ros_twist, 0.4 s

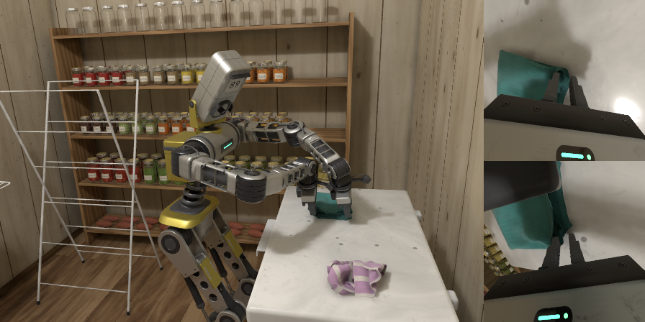R 437 19 888, 6 39 -92, 12 -92 -38, 18. L 562 36 887, 12 39 -91, 13 -92 -38, 21. Base. Camera 724 -1401 1535, -35 89 -30, 93 36 -4

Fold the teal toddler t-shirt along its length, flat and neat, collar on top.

right_twist: {linear: {x: 0.005, y: -0.031, z: 0.017}, angular: {x: 0.03, y: 0.02, z: 0.01}}
right_gripper: {position: 0.029}
left_twist: {linear: {x: 0.002, y: -0.031, z: 0.017}, angular: {x: 0.01, y: -0.05, z: 0.00}}
left_gripper: {position: 0.029}
cmd_vel: {linear: {x: 0.000, y: 0.000}, angular: {z: 0.000}}
